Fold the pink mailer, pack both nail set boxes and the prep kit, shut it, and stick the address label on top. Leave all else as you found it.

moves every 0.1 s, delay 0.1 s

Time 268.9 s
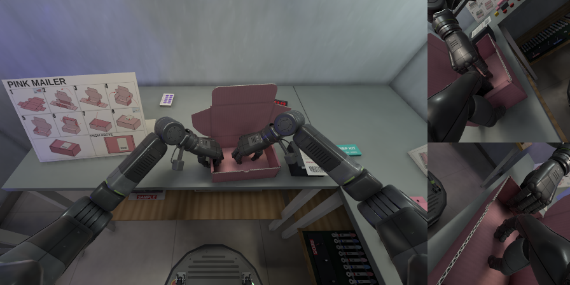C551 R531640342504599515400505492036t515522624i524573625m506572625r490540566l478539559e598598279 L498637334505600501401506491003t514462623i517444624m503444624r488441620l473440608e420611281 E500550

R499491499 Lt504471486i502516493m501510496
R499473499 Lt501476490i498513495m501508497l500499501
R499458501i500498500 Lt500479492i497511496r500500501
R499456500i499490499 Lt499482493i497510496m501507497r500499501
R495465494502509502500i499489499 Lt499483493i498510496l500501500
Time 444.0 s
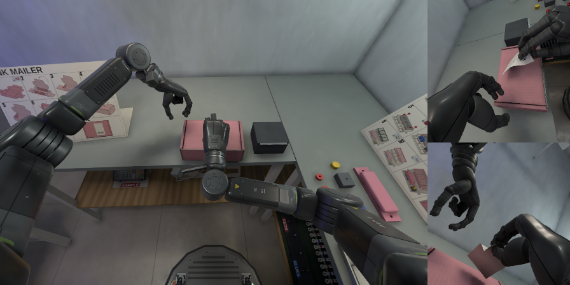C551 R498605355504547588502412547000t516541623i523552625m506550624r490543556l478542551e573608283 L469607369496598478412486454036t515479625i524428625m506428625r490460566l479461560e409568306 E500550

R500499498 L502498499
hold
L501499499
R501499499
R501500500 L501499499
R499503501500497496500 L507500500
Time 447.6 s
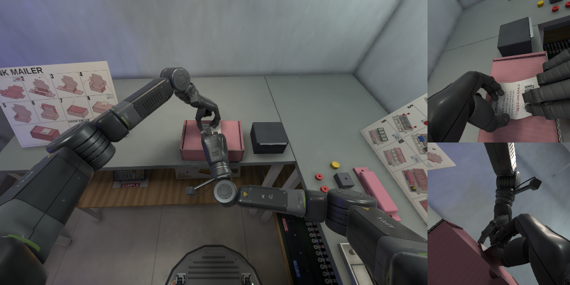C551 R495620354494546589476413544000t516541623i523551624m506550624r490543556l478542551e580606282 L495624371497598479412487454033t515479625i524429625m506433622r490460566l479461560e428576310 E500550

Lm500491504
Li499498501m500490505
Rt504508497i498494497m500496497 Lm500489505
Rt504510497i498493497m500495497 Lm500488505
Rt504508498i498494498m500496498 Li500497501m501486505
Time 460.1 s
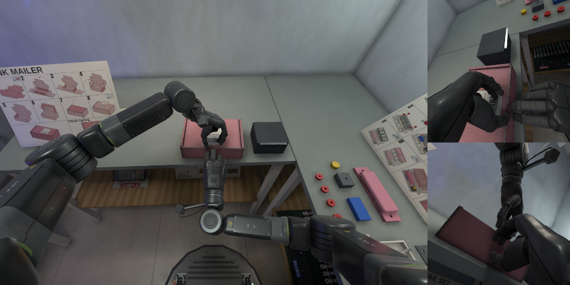C551 R497635341504547588503412547020t515529624i524565625m506564625r490540566l478539559e571617270 L500623349497598480412488453036t515479625i524428625m506427626r490460566l479461560e417580305 E500550

hold
R511486482499499500500t500494500i500506500m500506500 L495485495499500501500t500505500i500495500m501489502
R523473467497498499500t500488500i500511500m500512500 L488465494500498500500t500507500i500493500m501486501
R534465472495497499500t500486500i500513500m500514500e546487493 L476457494503495498500m500494499e470482494
R542460485493495498500i500509500e554476499 L464463492506493497500m499502498e459484485
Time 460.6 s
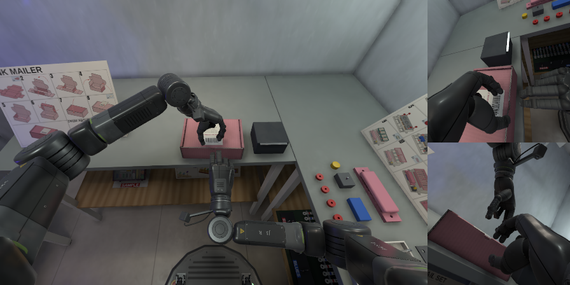C551 R503628331502550587501413550036t515522624i524572626m506572625r490540566l478539559e578617267 L496614348498598481413488451050t515484625i524422625m507416627r490460566l479461560e414578304 E500550

R545458493493494498500e557469499 L457469492507492497500m499505499
R542461495493495498500e552467497 L456470492507492496500
R526475496496497499500 L456470491507491496500
R508491498 L460473492507492496500
L474483495504495498500
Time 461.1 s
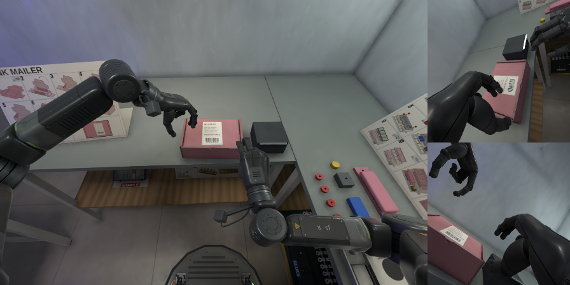C551 R522611328496559581494419559050t514515624i524579625m506579625r490540566l478539559e603603265 L474597345507600495422502437050t515486625i524421625m506420626r490460566l479461560e390571293 E500550

L491494498
hold
hold
hold
hold
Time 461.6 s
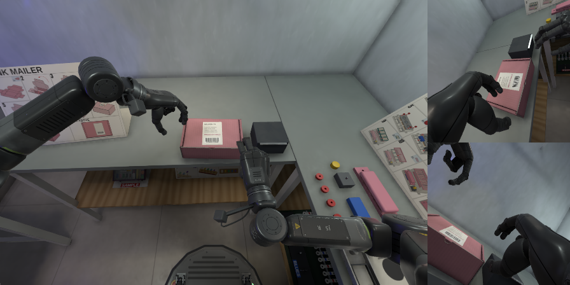C551 R522611328497559581495419559050t514515624i524579625m506579625r490540566l478539559e604603265 L469595344508600497424504435050t515486625i524421625m506420626r490460566l479461560e385569288 E500550

R500499498
hold
hold
R501499499
hold
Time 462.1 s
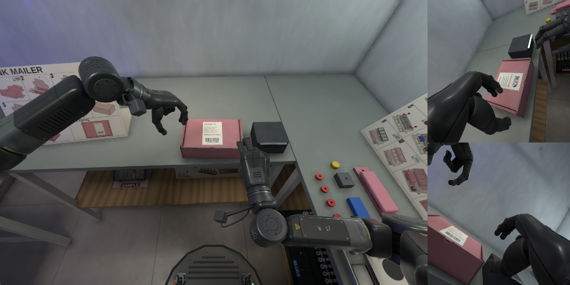C551 R522611328497559581495419559050t514515624i524579625m506579625r490540566l478539559e604603265 L469595344508600497424504435050t515486625i524421625m506420626r490460566l479461560e385569288 E500550

hold
hold
hold
R500499500
hold
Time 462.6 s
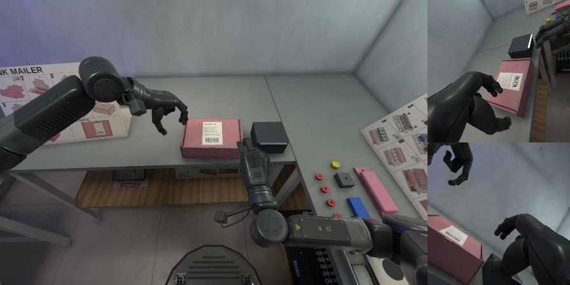C551 R522611328497559581495419559050t514515624i524579625m506579625r490540566l478539559e604603265 L470595344508600497424504435050t515486625i524421625m506420626r490460566l479461560e385569288 E500550

done
